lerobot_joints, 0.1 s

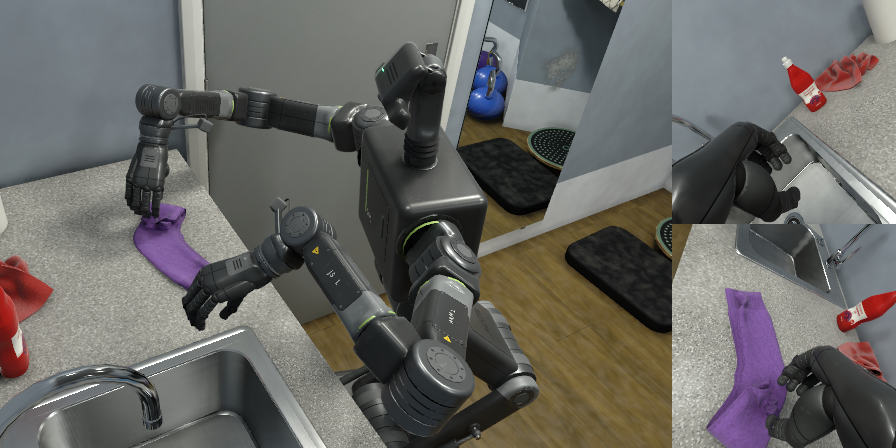R joints 78 45 -54 91 92 -87 -34, 518 -204 984, 5 -14 -99, 26 96 -12, 38, tips 15 20 124, 21 73 125, 4 73 125, -12 74 122, -27 75 109. L joints 124 63 -96 136 64 -82 78, 434 216 1079, 25 1 -97, -97 -5 -25, 29, tips 15 -25 124, 21 -69 125, 4 -69 125, -13 -70 121, -28 -72 110. Torso joints 252. Base. Camera 483 992 1920, -23 -74 -64, -97 22 9
{"right_j1.pos": 78.4, "right_j2.pos": 45.2, "right_j3.pos": -54.4, "right_j4.pos": 91.0, "right_j5.pos": 91.6, "right_j6.pos": -86.6, "right_j7.pos": -34.4, "right_grip.pos": 40, "right_thumb_x.pos": 15.1, "right_thumb_y.pos": 20.2, "right_thumb_z.pos": 124.2, "right_index_x.pos": 20.9, "right_index_y.pos": 73.4, "right_index_z.pos": 125.4, "right_middle_x.pos": 4.0, "right_middle_y.pos": 73.3, "right_middle_z.pos": 125.3, "right_ring_x.pos": -12.3, "right_ring_y.pos": 74.2, "right_ring_z.pos": 121.7, "right_little_x.pos": -27.1, "right_little_y.pos": 75.5, "right_little_z.pos": 109.3, "left_j1.pos": 123.9, "left_j2.pos": 63.1, "left_j3.pos": -95.7, "left_j4.pos": 136.0, "left_j5.pos": 63.8, "left_j6.pos": -82.2, "left_j7.pos": 77.8, "left_grip.pos": 30, "left_thumb_x.pos": 14.6, "left_thumb_y.pos": -24.9, "left_thumb_z.pos": 124.0, "left_index_x.pos": 21.2, "left_index_y.pos": -69.2, "left_index_z.pos": 125.0, "left_middle_x.pos": 4.0, "left_middle_y.pos": -68.9, "left_middle_z.pos": 124.9, "left_ring_x.pos": -12.7, "left_ring_y.pos": -69.8, "left_ring_z.pos": 121.5, "left_little_x.pos": -27.8, "left_little_y.pos": -71.8, "left_little_z.pos": 109.6, "t1.pos": 251.7, "forward.pos": 0.0, "left.pos": 0.0, "turn_left.pos": 0.0}

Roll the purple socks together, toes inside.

{"right_j1.pos": 67.8, "right_j2.pos": 56.4, "right_j3.pos": -46.1, "right_j4.pos": 97.8, "right_j5.pos": 97.8, "right_j6.pos": -73.6, "right_j7.pos": -37.2, "right_grip.pos": 39, "right_thumb_x.pos": 14.8, "right_thumb_y.pos": 19.7, "right_thumb_z.pos": 124.3, "right_index_x.pos": 20.9, "right_index_y.pos": 73.7, "right_index_z.pos": 125.5, "right_middle_x.pos": 4.1, "right_middle_y.pos": 73.1, "right_middle_z.pos": 125.3, "right_ring_x.pos": -12.3, "right_ring_y.pos": 74.2, "right_ring_z.pos": 121.8, "right_little_x.pos": -27.0, "right_little_y.pos": 75.5, "right_little_z.pos": 109.4, "left_j1.pos": 123.9, "left_j2.pos": 63.1, "left_j3.pos": -95.7, "left_j4.pos": 135.9, "left_j5.pos": 63.8, "left_j6.pos": -82.2, "left_j7.pos": 77.7, "left_grip.pos": 31, "left_thumb_x.pos": 14.7, "left_thumb_y.pos": -24.6, "left_thumb_z.pos": 124.1, "left_index_x.pos": 21.1, "left_index_y.pos": -69.4, "left_index_z.pos": 125.0, "left_middle_x.pos": 4.0, "left_middle_y.pos": -68.5, "left_middle_z.pos": 124.8, "left_ring_x.pos": -12.7, "left_ring_y.pos": -70.0, "left_ring_z.pos": 121.4, "left_little_x.pos": -27.7, "left_little_y.pos": -71.7, "left_little_z.pos": 109.6, "t1.pos": 251.7, "forward.pos": -0.1, "left.pos": 0.2, "turn_left.pos": 0.0}
